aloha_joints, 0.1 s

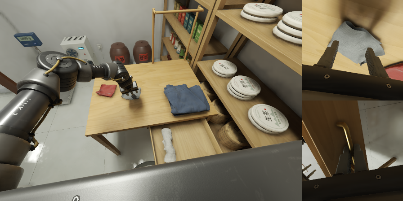R joints -57 14 -22 99 27 16 100, 108 -262 714, 84 0 -54, -54 -2 -84, 8. L joints 87 1 -123 66 -45 -6 -13, 656 50 876, 34 -10 -94, -12 98 -14, 56. Torso joints 816. Base. Head -9 54. Camera 122 -11 1502, 58 -9 -81, -15 -99 0
[1.514, 0.024, -2.155, 1.152, -0.791, -0.111, -0.222, 0.51, -0.993, 0.247, -0.376, 1.721, 0.465, 0.278, 1.753, 0.07, 0.816, 0.000, 0.000, 0.000, -0.149, 0.949]

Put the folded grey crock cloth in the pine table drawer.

[1.494, 0.002, -2.192, 1.071, -0.743, -0.080, -0.428, 0.51, -0.990, 0.246, -0.376, 1.717, 0.464, 0.280, 1.756, 0.00, 0.817, 0.000, 0.000, 0.000, -0.151, 0.949]
